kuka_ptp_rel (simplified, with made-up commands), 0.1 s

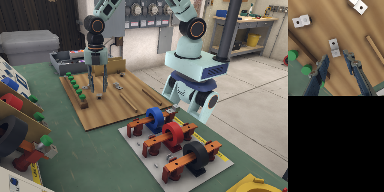R joints 18 38 14 102 -13 42 -62, 523 -63 71, 0 0 -100, -90 43 0, 42. Torso joints 412. Base. Camera 816 727 491, -50 -72 -48, -83 55 5

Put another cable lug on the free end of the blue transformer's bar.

PTP_REL {A1 -0.25, A2 1.06, A3 -0.30, A4 -0.04, A5 -0.30, A6 -1.01, A7 0.24}
